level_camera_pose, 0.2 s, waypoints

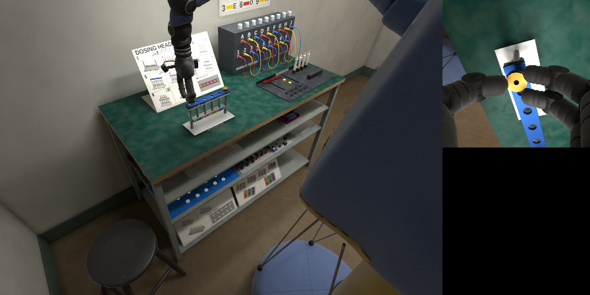R -135 506 829, 1 100 0, -33 0 94, 15, tips 0 -21 159, 15 17 161, -15 17 161. Base. Camera 1474, 0 68 73, 100 1 0
R466627457501600500467500594015t500500500i500500500m500500500 B500500500

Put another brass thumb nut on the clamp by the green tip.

R467626457501600500456500590001t500505498i500495498m500496498
